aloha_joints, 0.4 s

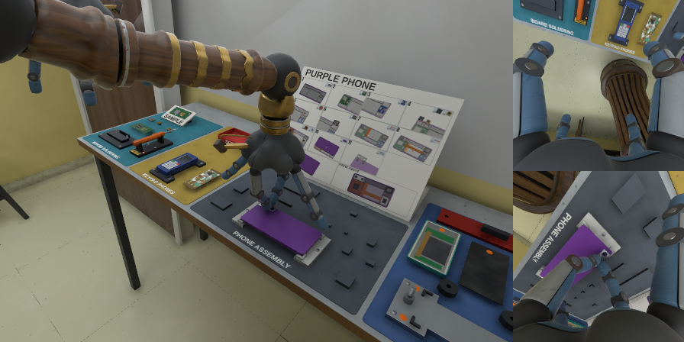R joints -76 49 116 99 -44 -77 -15, 527 -148 42, 0 0 -100, 92 -38 0, 0, tips 0 -8 179, 139 0 164, 0 10 179, -136 0 166. L joints 72 38 -89 123 43 -116 168, 523 267 269, 0 0 -100, 61 -79 0, 195, tips 0 110 179, 110 0 179, 0 -110 179, -110 0 179. Torso joints 576. Camera -20 -267 469, 82 23 -53, 29 -96 3
[1.252, 0.667, -1.561, 2.151, 0.758, -2.020, 2.929, 1.00, 0.000, 0.110, 0.179, 0.110, 0.000, 0.179, 0.000, -0.110, 0.179, -0.110, 0.000, 0.179, -1.332, 0.862, 2.020, 1.727, -0.776, -1.345, -0.268, 0.00, 0.000, -0.008, 0.179, 0.139, 0.000, 0.164, 0.000, 0.010, 0.179, -0.136, 0.000, 0.166, 0.576]

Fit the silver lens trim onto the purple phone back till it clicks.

[1.246, 0.668, -1.557, 2.145, 0.759, -2.019, 2.929, 1.00, 0.000, 0.110, 0.179, 0.110, 0.000, 0.179, 0.000, -0.110, 0.179, -0.110, 0.000, 0.179, -1.321, 0.844, 2.025, 1.681, -0.765, -1.317, -0.254, 0.00, 0.000, -0.007, 0.178, 0.142, 0.000, 0.161, 0.000, 0.007, 0.179, -0.142, 0.000, 0.161, 0.576]
